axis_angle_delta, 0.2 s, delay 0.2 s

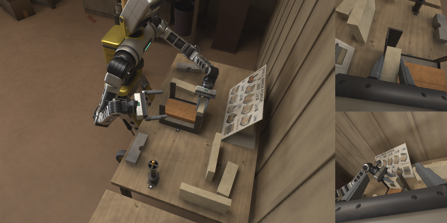R 317 -330 336, 85 52 -7, 48 -82 -31, 110. L 476 -131 143, 0 -70 -71, -100 0 0, 32. Base. Camera 560 -1025 1193, -19 60 -78, 94 33 3

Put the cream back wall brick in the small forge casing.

right position: 0.0 0.0 0.0
left position: 0.0 0.0 -1.5; rotation: 0.89 -0.02 -0.46 0.1; gripper: 2.2
base: 0.0 0.0 0.0
